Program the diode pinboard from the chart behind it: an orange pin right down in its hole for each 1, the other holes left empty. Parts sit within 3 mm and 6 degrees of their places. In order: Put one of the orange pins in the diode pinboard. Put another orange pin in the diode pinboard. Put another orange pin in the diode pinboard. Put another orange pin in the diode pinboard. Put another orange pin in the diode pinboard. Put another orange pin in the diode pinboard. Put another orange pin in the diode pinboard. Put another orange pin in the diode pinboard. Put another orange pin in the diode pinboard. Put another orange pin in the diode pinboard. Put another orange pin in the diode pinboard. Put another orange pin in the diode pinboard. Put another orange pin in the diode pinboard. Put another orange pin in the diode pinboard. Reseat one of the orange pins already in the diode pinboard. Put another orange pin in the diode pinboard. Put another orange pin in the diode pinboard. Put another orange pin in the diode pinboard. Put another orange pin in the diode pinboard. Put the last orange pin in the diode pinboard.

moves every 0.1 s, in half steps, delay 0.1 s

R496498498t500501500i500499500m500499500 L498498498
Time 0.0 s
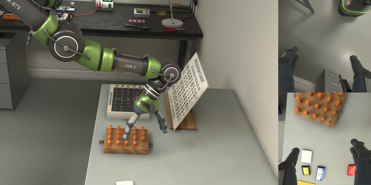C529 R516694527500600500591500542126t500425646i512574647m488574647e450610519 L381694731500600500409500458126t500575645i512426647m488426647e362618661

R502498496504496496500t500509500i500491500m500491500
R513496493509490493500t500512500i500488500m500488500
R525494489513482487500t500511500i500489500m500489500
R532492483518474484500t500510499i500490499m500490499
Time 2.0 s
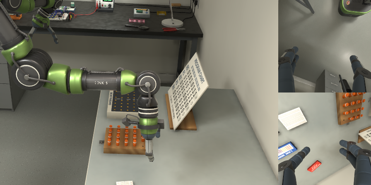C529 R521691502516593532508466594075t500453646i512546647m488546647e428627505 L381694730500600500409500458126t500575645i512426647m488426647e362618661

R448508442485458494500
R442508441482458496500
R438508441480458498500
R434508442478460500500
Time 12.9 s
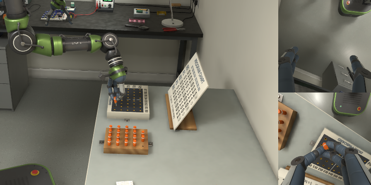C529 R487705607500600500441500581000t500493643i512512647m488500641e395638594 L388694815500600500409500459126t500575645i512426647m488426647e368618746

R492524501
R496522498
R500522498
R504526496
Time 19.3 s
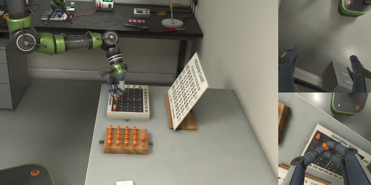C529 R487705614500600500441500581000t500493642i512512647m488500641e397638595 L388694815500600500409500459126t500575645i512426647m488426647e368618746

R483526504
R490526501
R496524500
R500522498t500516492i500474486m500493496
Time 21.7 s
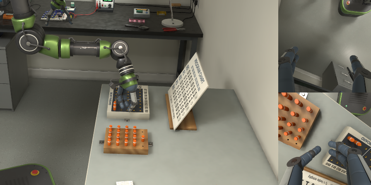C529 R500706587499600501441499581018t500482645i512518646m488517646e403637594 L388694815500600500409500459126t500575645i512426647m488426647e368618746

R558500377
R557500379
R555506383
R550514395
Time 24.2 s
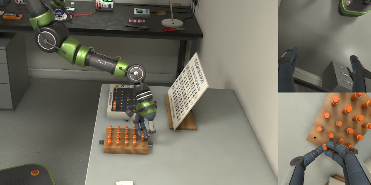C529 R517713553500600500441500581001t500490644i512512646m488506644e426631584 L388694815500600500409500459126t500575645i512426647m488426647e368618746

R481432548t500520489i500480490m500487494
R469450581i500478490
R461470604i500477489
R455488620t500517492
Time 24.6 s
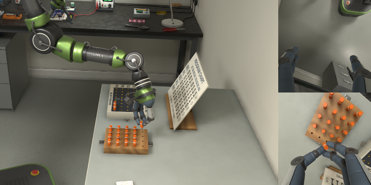C529 R514703560500600500441500581000t500493642i512512646m488500642e419633587 L388694815500600500409500459126t500575645i512426647m488426647e368618746

R452496624t500516492i500476488
R452500626
R452500624
R452500624
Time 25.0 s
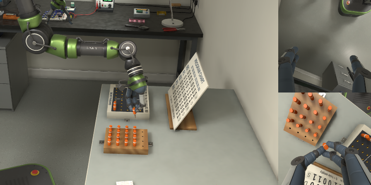C529 R507701581500600499441501581000t500493642i512513647m488499642e410636593 L388694815500600500409500459126t500575645i512426647m488426647e368618746

R452500624
R452500626
R452500626
R452500626
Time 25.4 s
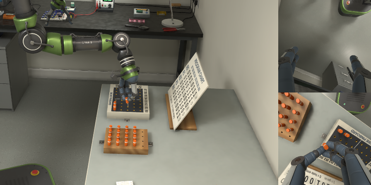C529 R499701603500600499441501581000t500493642i512513647m488499642e405637596 L388694815500600500409500459126t500575645i512426647m488426647e368618746

R453502622
R455512616
R461522604t500516492i500475487m500492496
R472532573
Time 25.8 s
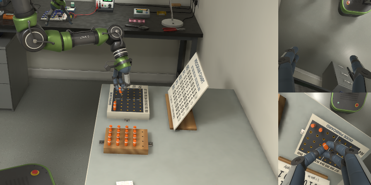C529 R491702624500600499441501581000t500493642i512513647m488499642e404637599 L388694815500600500409500459126t500575645i512426647m488426647e368618746

R483534542
R492526515
hold
hold
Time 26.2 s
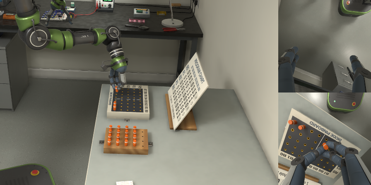C529 R487707634500600499441500581000t500493643i512512647m488499642e405636602 L388694815500600500409500459126t500575645i512426647m488426647e368618746

hold
hold
R490506501
R481514504
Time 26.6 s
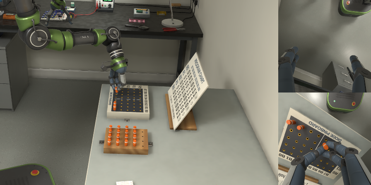C529 R487708635500600500441500581000t500493643i512512647m488499642e405636602 L388694815500600500409500459126t500575645i512426647m488426647e368618746

R481520504t500515493i500474486
R490522501
R500524496
R509528495
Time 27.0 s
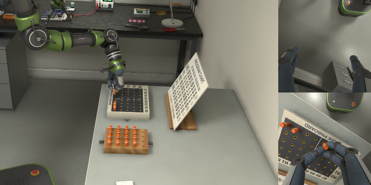C529 R485711636500600500441500581000t500493643i512512646m488499642e404637602 L388694815500600500409500459126t500575645i512426647m488426647e368618746

R509532493
R507536493
R505530494
Rt500513494i500481491m500494497
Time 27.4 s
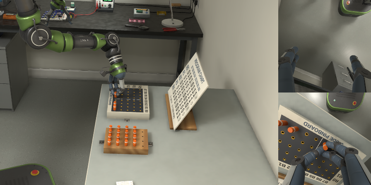C529 R486715635500600500441500581000t500492643i512511645m488499642e406636603 L387694815500600500409500458126t500575645i512426647m488426647e368618746

R498510496t500505498i500493498m500498499
R498504496t500499500i500501501m500501500
R498498496t500498500i500502501m500502500
R498490496t500497500i500503501m500503500
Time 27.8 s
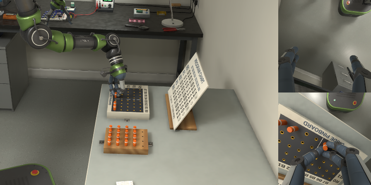C529 R487715635500600500441500581000t500491643i512513646m488500642e407636603 L387694815500600500409500459126t500575645i512426647m488426647e368618746

R496470496t500496500i500503500m500504500
R499454490t500493501i500505500m500512502
R510448459m500513504
R522454424t500495501i500502500m500512503
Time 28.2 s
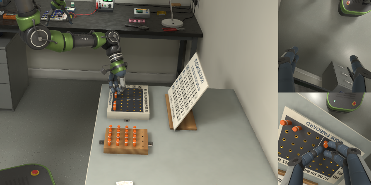C529 R487711634500600500441500581009t500486644i512517646m488507643e405636602 L388694815500600500409500459126t500575645i512426647m488426647e368618746

R534468391t500497501i500499500m500508502
R542482376m500504501
R544494370t500499501m500503501
R544498368
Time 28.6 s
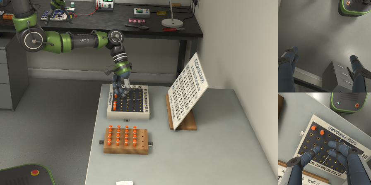C529 R492705617500600500441499581018t500482645i512518646m488516646e403637598 L388694815500600500409500459126t500575645i512426647m488426647e368618746

R543500368
R542500368
R541500368
R542500370
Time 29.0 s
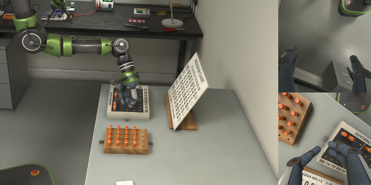C529 R500706595499600501441499581018t500482646i512517646m488517646e405637595 L388694815500600500409500459126t500575645i512426647m488426647e368618746

R540506374
R539514385
R528524412
R516528445
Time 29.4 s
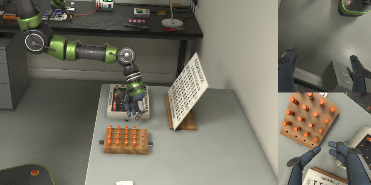C529 R507707574499600501441499581018t500482646i512517646m488517646e411636591 L388694815500600500409500459126t500575645i512426647m488426647e368618746

R507522475
hold
hold
hold
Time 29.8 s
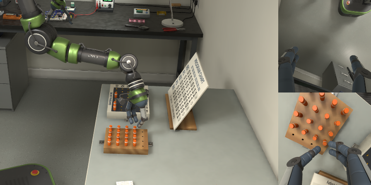C529 R509711569500600500441500581018t500482646i512517646m488517646e414635590 L388694815500600500409500459126t500575645i512426647m488426647e368618746

hold
hold
R498510498
R496522498t500504500i500497500m500496500
R496528498t500505500i500496500
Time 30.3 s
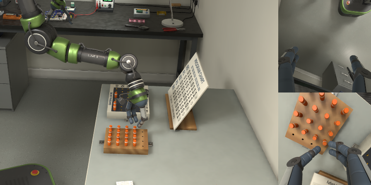C529 R509711569500600500441500581018t500482646i512517646m488517646e414635590 L388694815500600500409500459126t500575645i512426647m488426647e368618746

R498526498t500505500m500495500
R498518498t500504500i500496500m500495500
R498510498t500502499i500499500m500499500
Rt500508497i500495498m500495498
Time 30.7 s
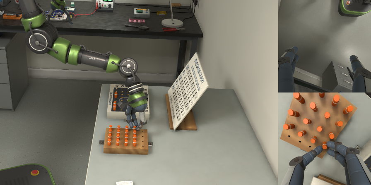C529 R509715569500600500441500581009t500487646i512513646m488513646e416634590 L388694815500600500409500459126t500575645i512426647m488426647e368618746

Rt500501500i500499500m500499500
R498490500t500504499i500497499m500496499
R498480500t500507497i500493497m500495498
R498460500t500509496i500492497m500493498
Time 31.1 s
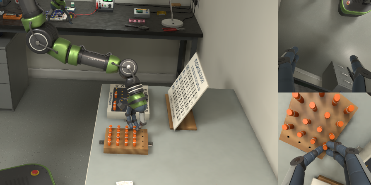C529 R508716569500600500441500581005t500489645i512513646m488510646e416635590 L388694815500600500409500459126t500575645i512426647m488426647e368618746

R498446502t500510495i500490496m500494497
R494434519t500516492i500483493m500490495
R485434545t500519489i500479490m500488494
R475450578i500478490
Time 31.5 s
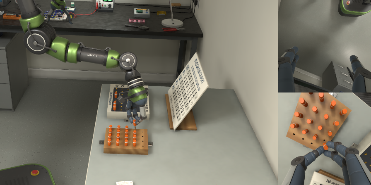C529 R508708570500600500441500581000t500493643i512513646m488503643e413635590 L388694815500600500409500459126t500575645i512426647m488426647e368618746

R471470603
R465490619t500517491i500477489
R465496623
R465500623
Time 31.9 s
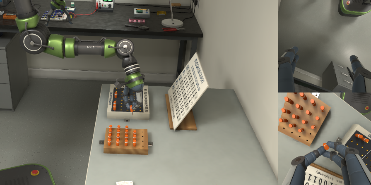C529 R504701586500600500441500581000t500494642i512513646m488500642e408636593 L388694815500600500409500459126t500575645i512426647m488426647e368618746

R465500623
R465500621
R465500621
R465498621
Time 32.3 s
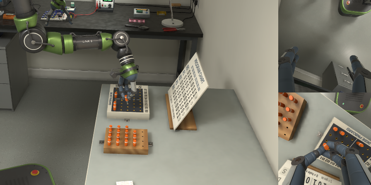C529 R498701607500600499441501581000t500494642i512513646m488500642e405637597 L388694815500600500409500459126t500575645i512426647m488426647e368618746

R467498623
R467500623
R465502621t500516492i500476488
R468512613
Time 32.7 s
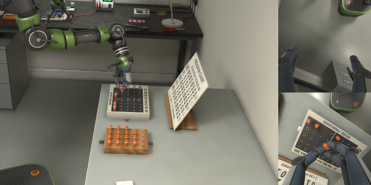C529 R492701628500600499441501581000t500494642i512513646m488500642e406636601 L388694815500600500409500459126t500575645i512426647m488426647e368618746

R471522601
R478532570
R488534539
R495524513
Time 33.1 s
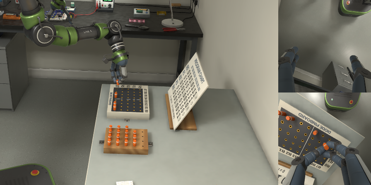C529 R487705647500600499441501581000t500494643i512513646m488500642e410635608 L388694815500600500409500459126t500575645i512426647m488426647e368618746

hold
R498502498
hold
hold
